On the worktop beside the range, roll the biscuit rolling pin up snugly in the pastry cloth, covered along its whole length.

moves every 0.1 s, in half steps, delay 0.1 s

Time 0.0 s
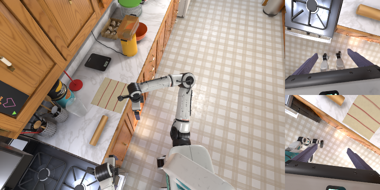C563 R483740349500600500496500600128e554686370 L451748255500600500495500600128e481693187

hold
B500500498
B500500493
B500500486
B500500479
L501500502 B500500473
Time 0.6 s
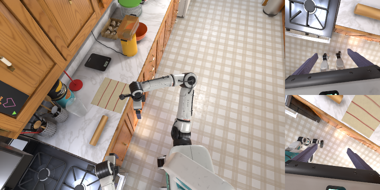C563 R487740352500600500499500600128e559686370 L452748259500600500499500600128e479693190

B500500466
R503500501 B500500460
B500500454
B500500448
L501500502 B500500443
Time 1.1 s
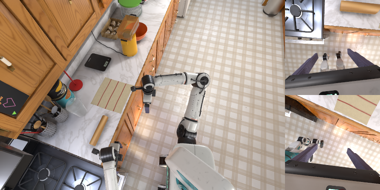C563 R508740364500600500518500598128e580687368 L456748279500600500518500598128e472693204

B500500438
B500500434
B500500430
B500500426
R503500501 B500500423
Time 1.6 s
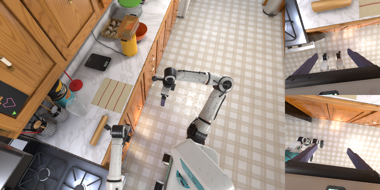C563 R542740374500600500543500590128e611687359 L469748306500600500543500590128e464693229

B500500421
B500500419
B500500417
B500500417
B500500417
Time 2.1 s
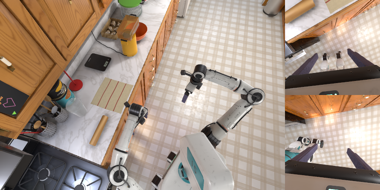C563 R579740374500600500567500574128e644687338 L490748329500600500567500575128e464693259

B500500417
B500500418
B500500420
B500500422
B500500425
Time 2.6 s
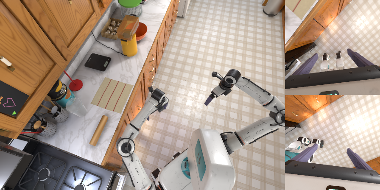C563 R618740362500600500586500550128e669687308 L520748346500600500586500550128e474693288

B500500428
B500500432
R498500501 B500500436
B500500441
B500500446
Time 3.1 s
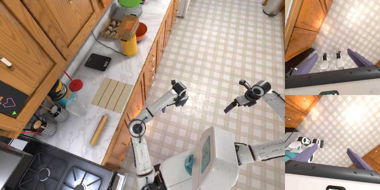C563 R646740343500600500596500527128e682687278 L547748353500600500596500527128e488693309

B500500451
B500500457
B500500463
L498500501 B500500469
R498500501 B500500476
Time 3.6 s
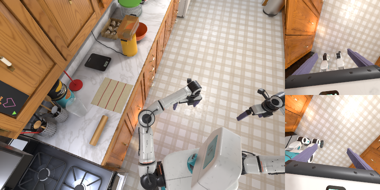C563 R661740329500600500599500511128e686687259 L564748354500600500599500511128e499693320

B500500483
R499500503 L498500501 B500500490
B501500496
B506500500
B516500500
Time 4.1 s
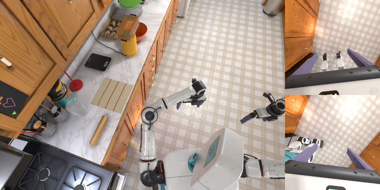C563 R663740326500600500600500508128e686686256 L568748355500600500600500508128e501693323

B527500500
B537500500
B546500500
B553500500
B559500500
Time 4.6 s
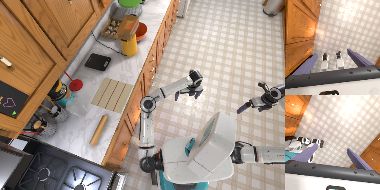C563 R662740348500600500600500508128e684686277 L566748376500600500600500508128e499693344

B563500500
B565500500
B566500500
B565500500
B562500501
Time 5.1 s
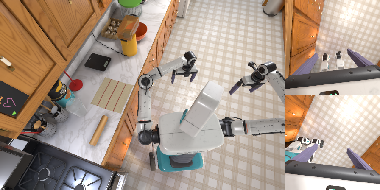C563 R659740384500600500600500508128e681686313 L563748412500600500600500508128e497693380

B557500501
B551500500
B544500500
B535500500
B525500500
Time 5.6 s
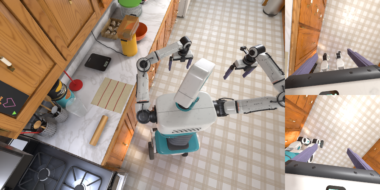C563 R657741411500600500600500508128e679686340 L561748439500600500600500508128e494693406

B514500500
B505500501
B501500506
B502500515
R498500501 B505500526
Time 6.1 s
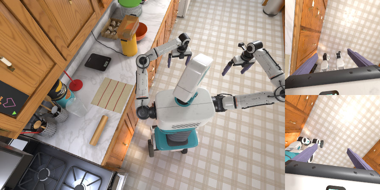C563 R654740417500600500599500511128e679686346 L557748443500600500599500511128e493693409

R497500503 B507500535
L496500501 B508500543
L497500499 B509501551
B511501559
R499500503 B512501565
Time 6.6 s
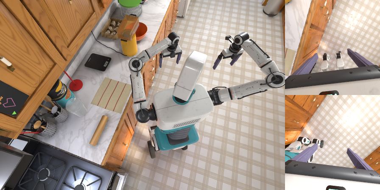C563 R637740437500600500596500527128e673686373 L538748446500600500596500527128e479693401

B513500570
B513501574
B513501577
R497500499 L497500499 B514501579
B514501580
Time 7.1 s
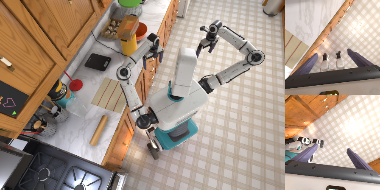C563 R598740466500600500583500556128e655686412 L501748443500600500583500556128e461693384

B514501579
B513501577
B513501574
B512501570
B511501565
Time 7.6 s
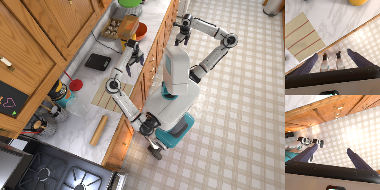C563 R561740479500600500566500576128e626686445 L473748433500600500565500576128e448693362

B510501558
B509500551
B508500543
R503500501 L501500502 B506500534
B504500525
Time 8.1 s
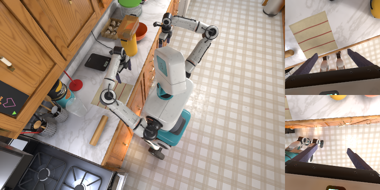C563 R533740483500600500550500586128e603686461 L455748421500600500550500586128e443693347

L503500501 B503500516
R504500501
hold
hold
R499500498
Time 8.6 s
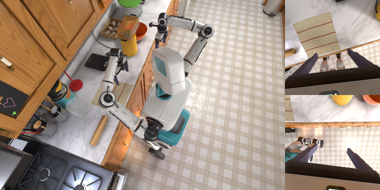C563 R529740483500600500548500588128e600687463 L453748419500600500548500588128e443693345

L500500500
hold
hold
R497504497501496502500 L495502491500494500500
R494508494500490506500 L489504478500488500500
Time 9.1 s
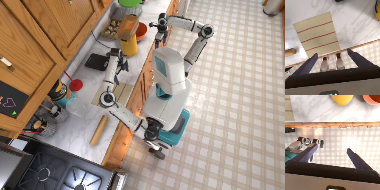C563 R529741483499600500547500588128e600687463 L452748418500600500546500589128e443693345

R491516490501482510500 L479508461500480500500
R487522487500474513500 L472512446500472500500
R484526482501470515500 L468514437500466500500
R481526481501468516500 L465514434499464498500
R481526481501468516500 L465512432499464498500
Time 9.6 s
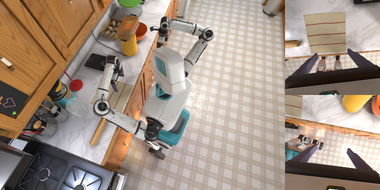C563 R525747479487599499524504597128e606698466 L445751403500600501521499598128e435693329

R484526482501468516500 L465514434498464501500
R483526480501468516500 L465514434498464501500e486496433
R483526480501468516500 L467514433500464500500
R483526480501468516500 L467512433499464498500
R483526480501468516500 L465514434497464499500
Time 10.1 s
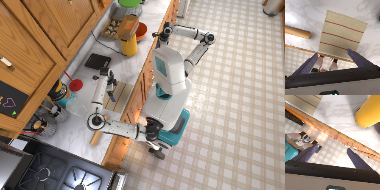C563 R520754473472596493492505600128e611706465 L436755385500600501486499599128e431694310

R480526479501468515500 L465514434498466501500
R473524475501468510500 L465514434498466501500
R460520469506468504500 L465512432500464500500
R450518464508468497500 L465514434500464500500e506508435
R448516463508468491500 L467514437497466499500
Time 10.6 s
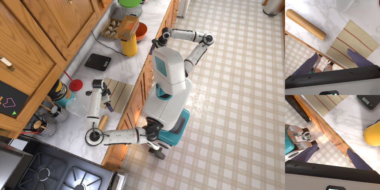C563 R511760465469594487462500592128e605713472 L426759366500600501454499589128e431697291

R446514465508470491500 L468512441497468499500
R442514466510472492500e355616571 L468512441500468500500
R439514461510470491500e346590549 L466514435500466500500
R437512458511468490500e354552529 L465514432498464501500
R437514458511466490500e370518514 L465514432498464501500
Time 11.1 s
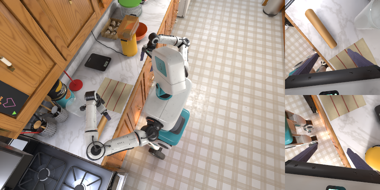C563 R494764454483598489434497575128e567737488 L416763347500600500425500566128e434702275

R438514459511466490500e386494504 L467514433500464500500
R438514459511466490500e398482498 L467514433500464500500
R436516460510468491500e406474491 L466514435498466501500
R437516462510468491500e408470484 L468516441498468501500
R439514463510468492500e415464480 L476522453500476500500
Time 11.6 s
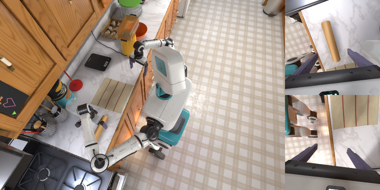C563 R476769443496600495413499550128e538732486 L408767329500600500408500539128e439707262

R444512464508470493500e428460480 L486528469500484500500
R455508473507476496500e444466478 L493524485498492501500
R471506482504484499500e465476484 L499518496
R487504492502492499500 L500508500
R495502497
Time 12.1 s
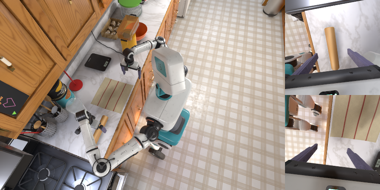C563 R468770437500600500406500535128e525724481 L407772326500600500406500534128e440711260

hold
hold
L501510502500500500460
L501522502500500500460
L501538502500500500460
L499548503500500500460
